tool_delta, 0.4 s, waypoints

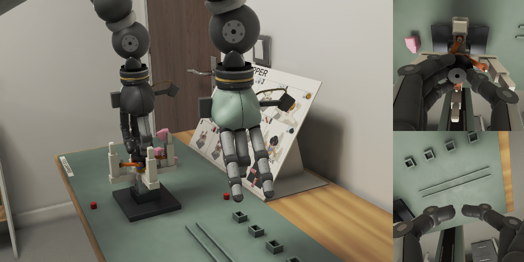R 53 296 654, 0 100 0, 18 0 -98, 8, tips 0 -13 129, 23 103 129, 0 12 131, -23 101 130. L -133 332 882, 1 100 4, 39 4 -92, 21, tips 0 19 145, 23 -14 145, 0 -20 147, -23 -13 145. Base. Camera 479, -1 32 95, 100 4 0

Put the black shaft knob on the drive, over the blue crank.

R500500500500500500501t500500500i500500500m500500500r500502499 L498499501498504605486t500497499i500499501m500508498r500499501 B500500500
